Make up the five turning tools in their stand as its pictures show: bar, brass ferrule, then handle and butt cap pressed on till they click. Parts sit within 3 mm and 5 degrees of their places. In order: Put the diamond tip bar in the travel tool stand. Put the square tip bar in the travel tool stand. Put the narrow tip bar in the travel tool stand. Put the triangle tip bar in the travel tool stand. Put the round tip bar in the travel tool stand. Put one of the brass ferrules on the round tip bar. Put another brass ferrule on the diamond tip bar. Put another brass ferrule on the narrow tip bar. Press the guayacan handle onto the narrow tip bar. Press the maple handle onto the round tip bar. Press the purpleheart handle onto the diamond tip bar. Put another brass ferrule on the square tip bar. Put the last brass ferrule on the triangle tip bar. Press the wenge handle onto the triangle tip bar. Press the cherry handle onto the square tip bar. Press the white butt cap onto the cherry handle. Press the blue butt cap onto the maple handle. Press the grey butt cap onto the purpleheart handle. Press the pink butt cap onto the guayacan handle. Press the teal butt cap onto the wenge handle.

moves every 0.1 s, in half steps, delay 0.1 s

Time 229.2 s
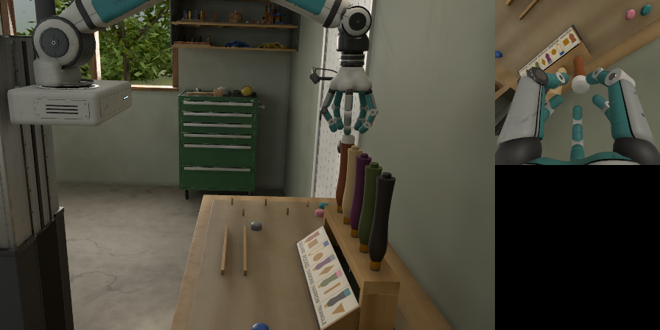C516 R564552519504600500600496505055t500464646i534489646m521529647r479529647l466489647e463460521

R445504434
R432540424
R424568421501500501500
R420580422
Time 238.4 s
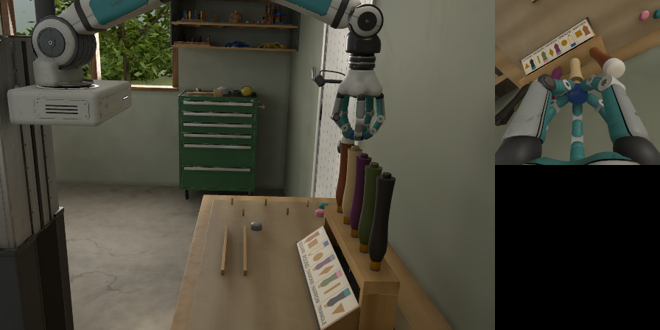C516 R567554504503600503599496516028t500479646i521494645m513518645r487518646l479494646e466466513

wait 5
R499508499
R497516497
R497520497
R499518499
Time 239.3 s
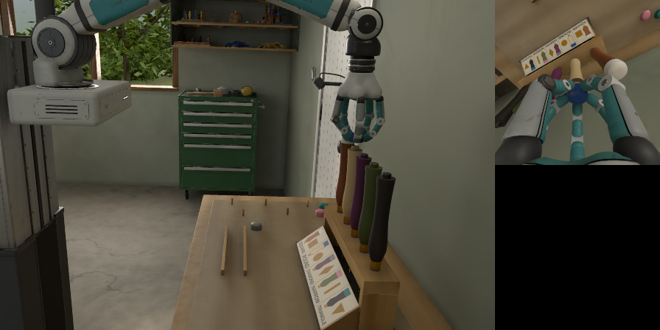C516 R567557504503600503599496516028t500479646i521494645m513518645r487518646l479494646e467467513

R499518499
R497520500
R496522498
R496524498
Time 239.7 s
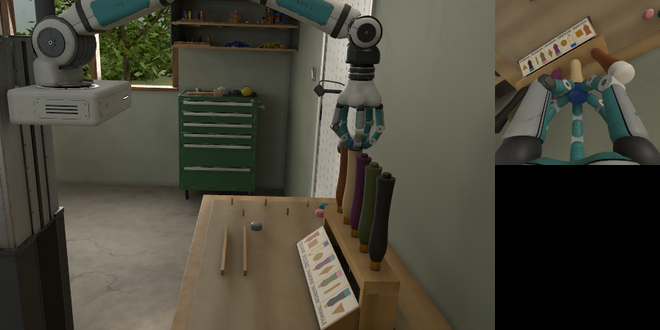C516 R567561504504600503599496516028t500479645i521494645m513518645r487518646l479494645e467469513

R496530498t500522486i471509481r518472477l530510479
R497534500i469510478m481474478r520473477l531509478
R497534500t500524485i468510476m480472476r521471475l533510476
Rt500525484i466511475m479471475r521470474l534510475
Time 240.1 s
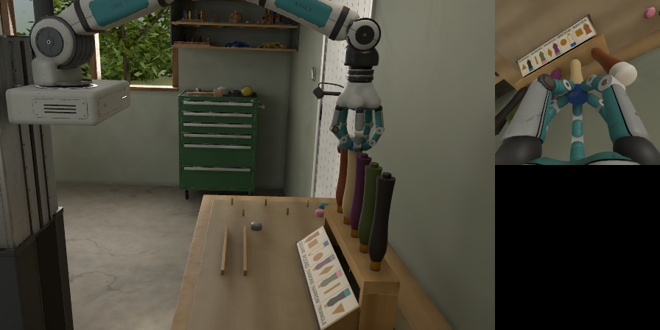C516 R567561504505600503599495516028t500479645i521494645m513518645r487518645l479494645e468470513

Rr522470473l534510474
R496534498500500503500i466511474
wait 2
R496516498
R496500498
